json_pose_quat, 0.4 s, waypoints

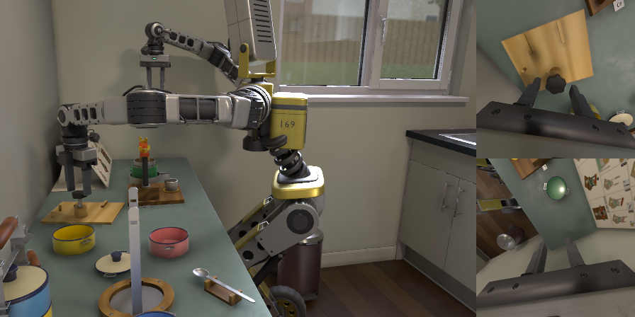R 459 -220 343, 0 0 -100, 99 13 0, 36. L 501 316 91, 0 0 -100, -93 36 0, 57. Base. Camera -85 1312 465, 13 -96 -25, -99 -14 3
{"right": {"position": [0.459, -0.220, 0.343], "rotation": [0.000, 0.661, 0.751, 0.001], "gripper": 0.036}, "left": {"position": [0.501, 0.316, 0.091], "rotation": [0.001, 0.565, -0.825, 0.000], "gripper": 0.057}, "base": [0.000, 0.000, 0.000]}

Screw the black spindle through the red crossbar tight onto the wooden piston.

{"right": {"position": [0.460, -0.220, 0.343], "rotation": [0.002, 0.661, 0.750, 0.000]}, "left": {"position": [0.501, 0.316, 0.077], "rotation": [0.000, 0.559, -0.829, -0.004]}}
